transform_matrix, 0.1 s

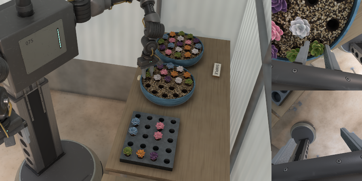R 482 -411 485, 0 0 -100, 0 -100 0, 110. L 302 495 88, 0 -1 -100, -37 -93 0, 34. Base. Camera 1128 -640 1289, -45 57 -69, 77 64 2
right matrix: 1.000 -0.001 0.000 0.482 -0.001 -1.000 -0.001 -0.411 0.000 0.001 -1.000 0.485; gripper: 0.110
left matrix: 0.928 -0.373 0.001 0.302 -0.373 -0.928 -0.006 0.495 0.003 0.005 -1.000 0.088; gripper: 0.034
base: 0.000 0.000 0.000

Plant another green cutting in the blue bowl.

right matrix: 1.000 -0.001 0.000 0.482 -0.001 -1.000 0.000 -0.411 0.000 0.000 -1.000 0.485
left matrix: 0.928 -0.373 0.003 0.302 -0.373 -0.928 -0.007 0.495 0.005 0.005 -1.000 0.082; gripper: 0.033
